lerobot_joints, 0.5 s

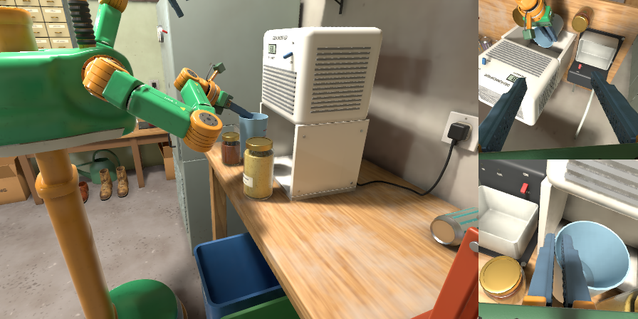R joints 53 34 -59 133 13 -98 -121, 461 -95 194, 85 4 -52, 10 -99 8, 8. L joints 158 16 -103 40 142 -111 47, 333 75 511, 34 -40 -85, 0 91 -42, 80. Torso joints 741. Camera 35 -817 418, 44 80 -41, 88 -48 0
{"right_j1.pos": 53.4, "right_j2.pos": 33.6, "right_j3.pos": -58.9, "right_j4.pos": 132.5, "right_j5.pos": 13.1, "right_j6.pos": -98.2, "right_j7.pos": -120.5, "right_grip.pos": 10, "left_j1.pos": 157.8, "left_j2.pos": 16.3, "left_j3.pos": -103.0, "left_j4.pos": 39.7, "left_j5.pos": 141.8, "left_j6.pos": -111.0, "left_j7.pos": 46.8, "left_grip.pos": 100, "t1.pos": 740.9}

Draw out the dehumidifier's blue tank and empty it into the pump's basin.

{"right_j1.pos": 55.0, "right_j2.pos": 33.8, "right_j3.pos": -57.3, "right_j4.pos": 134.7, "right_j5.pos": 16.8, "right_j6.pos": -99.4, "right_j7.pos": -121.9, "right_grip.pos": 0, "left_j1.pos": 157.9, "left_j2.pos": 16.4, "left_j3.pos": -103.0, "left_j4.pos": 40.0, "left_j5.pos": 141.8, "left_j6.pos": -111.0, "left_j7.pos": 46.9, "left_grip.pos": 100, "t1.pos": 741.0}
